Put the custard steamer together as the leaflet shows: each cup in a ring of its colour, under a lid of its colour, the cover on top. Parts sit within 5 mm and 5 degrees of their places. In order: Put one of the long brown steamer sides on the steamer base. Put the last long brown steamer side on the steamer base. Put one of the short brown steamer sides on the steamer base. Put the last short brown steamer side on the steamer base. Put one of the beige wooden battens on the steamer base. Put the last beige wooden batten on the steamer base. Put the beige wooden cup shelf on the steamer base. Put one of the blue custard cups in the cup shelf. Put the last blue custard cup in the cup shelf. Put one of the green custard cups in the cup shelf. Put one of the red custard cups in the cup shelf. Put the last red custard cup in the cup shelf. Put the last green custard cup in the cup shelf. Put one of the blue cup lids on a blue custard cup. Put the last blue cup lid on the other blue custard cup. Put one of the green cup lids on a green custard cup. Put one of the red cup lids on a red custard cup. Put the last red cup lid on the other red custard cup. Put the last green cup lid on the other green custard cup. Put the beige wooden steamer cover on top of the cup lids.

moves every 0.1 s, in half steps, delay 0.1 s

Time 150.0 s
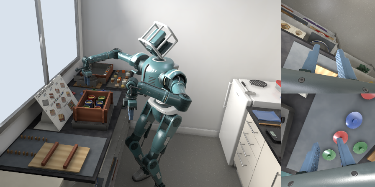C526 R389725740500600500442500582035e453665779 L492692555501600500520500402035e563657547

R449544571
R463560551
R479576530e482510484
R490574513
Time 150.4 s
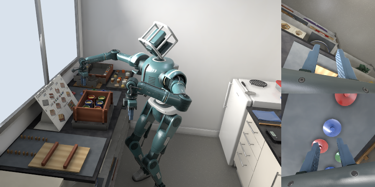C526 R380733753500600500442500582035e450666777 L492692555501600500520500402035e563657547

R494558503
R500534500
hold
hold
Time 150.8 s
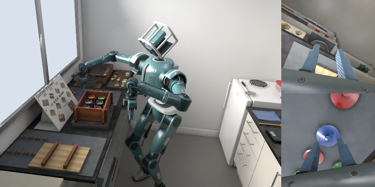C526 R379746755499600500442500582035e448668774 L492692555501600500520500402035e563657547

hold
R501516499
R501534499
R501540499
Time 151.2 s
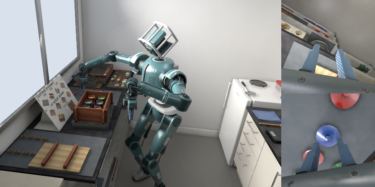C526 R379747755499600500442499582035e448669774 L492692555501600500520500402035e563657547

R500534500
R500520500
R500508500500500500464
R499502499
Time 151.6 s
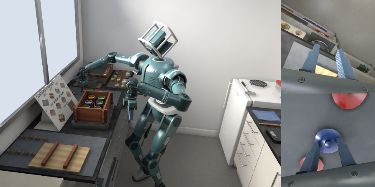C526 R379754754499600500442499582035e446671773 L492692555501600500520500402035e563657547

R499502499
hold
hold
hold
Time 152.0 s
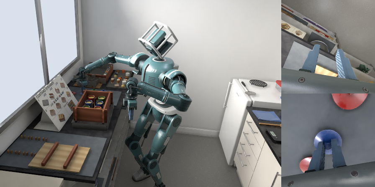C526 R379754754499600500442500582014e446671772 L492692555501600500520500402035e563657547

hold
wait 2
R501478499
R501450499
R503420492
